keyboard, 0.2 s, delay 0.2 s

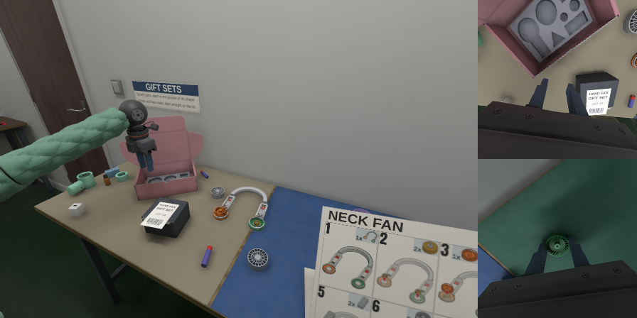R 1026 535 264, 0 100 0, 74 0 -68, 42. L -356 379 675, 0 100 0, 84 0 -54, 36. Base. Camera 551, 0 46 89, 100 0 0

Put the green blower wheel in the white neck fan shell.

R> a7 r34 w2 x6
